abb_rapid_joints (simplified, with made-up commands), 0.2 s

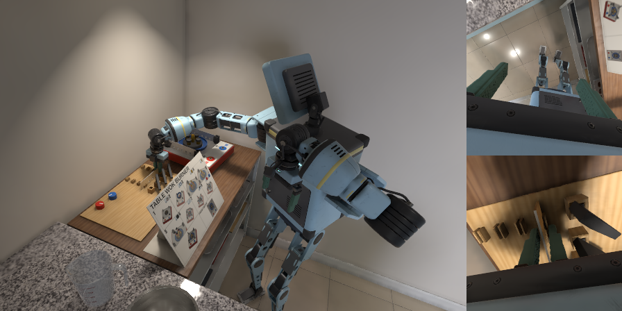R joints 84 69 -87 67 -90 76 143, 453 -594 927, 1 0 -100, -57 82 0, 15. L joints 133 41 -84 112 125 -104 77, 326 166 1287, 0 0 -100, 0 -100 0, 110. Torso joints 508. Base. Camera 834 578 1825, -51 -67 -54, -83 55 10
T_ROB_R: MoveAbsJ [83.5,68.8,-87.4,66.5,-90.3,75.6,142.5], v10, fine, tool0;
T_ROB_R: g_MoveTo 15.5;
T_ROB_L: MoveAbsJ [133.1,40.8,-84.0,112.4,124.8,-104.5,77.5], v10, fine, tool0;
T_ROB_L: g_MoveTo 110.0;
Set_torso [507.7];
Set_base [0.0,0.0,0.0];

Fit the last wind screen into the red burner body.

T_ROB_R: g_MoveTo 0.5;
Set_base [0.1,0.1,0.0];
